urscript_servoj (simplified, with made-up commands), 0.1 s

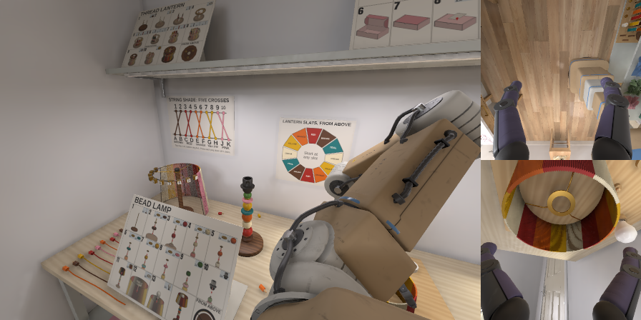R joints 48 144 -99 125 -65 -10 142, -172 -608 135, -49 -18 -86, 34 -94 0, 126, tips 0 -101 126, 0 102 128. L joints 139 27 -137 75 -83 45 -147, 435 362 296, 0 0 -100, 0 -100 0, 126, tips 0 75 146, 0 -74 147. Torso joints 482. Base. Head -69 19. Camera 54 -88 595, 34 -88 -33, -93 -36 0
right: servoj([0.8349, 2.5139, -1.7326, 2.1765, -1.1417, -0.1759, 2.4845])
right: rq_move(0)
right: set_thumb([0.000, -0.101, 0.126])
right: set_index([0.000, 0.102, 0.128])
left: servoj([2.4230, 0.4748, -2.3904, 1.3042, -1.4538, 0.7784, -2.5735])
left: rq_move(0)
left: set_thumb([0.000, 0.075, 0.146])
left: set_index([0.000, -0.074, 0.147])
set_torso([0.482])
set_base([0.000, 0.000, 0.0000])
set_head([-1.1995, 0.3302])

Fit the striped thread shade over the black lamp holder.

right: servoj([0.8382, 2.5078, -1.7380, 2.1745, -1.1401, -0.1803, 2.4861])
right: set_thumb([0.000, -0.101, 0.127])
right: set_index([0.000, 0.102, 0.129])
left: servoj([2.4234, 0.4751, -2.3900, 1.3054, -1.4539, 0.7779, -2.5727])
set_base([0.000, 0.000, 0.0001])
set_head([-1.1995, 0.3330])
